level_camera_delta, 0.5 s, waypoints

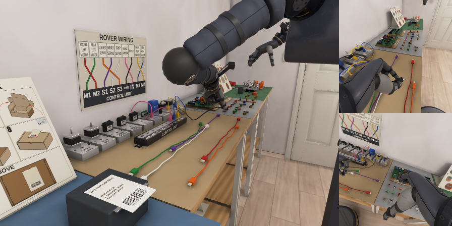R 492 45 1247, -19 94 -28, -84 0 55, 96, tips 15 -12 123, 21 106 124, 4 106 125, -13 107 122, -28 104 102. L 247 228 1003, 52 85 10, 16 2 -99, 2, tips 16 -34 125, 16 -58 126, 6 -45 64, -10 -42 58, -22 -41 52. Base. Camera 335, 0 25 97, 100 -2 0

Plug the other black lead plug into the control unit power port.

R500500500 L395428492504537570498t501486495i502514494m500500499r500499498l500500499 B500500500
